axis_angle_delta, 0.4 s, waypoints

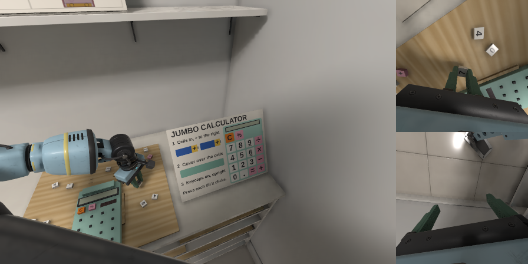R 40 -338 445, 1 0 -100, 62 79 1, 110. L 414 336 850, 1 -1 -100, -99 16 -1, 19. Base. Head 12 41. Camera 113 17 1438, 74 16 -66, 21 -98 0

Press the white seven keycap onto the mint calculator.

right position: 0.0 0.0 0.0
left position: -11.1 9.0 0.9; rotation: -0.01 0.00 1.00 26.9; gripper: 0.0
base: 0.0 0.0 0.0
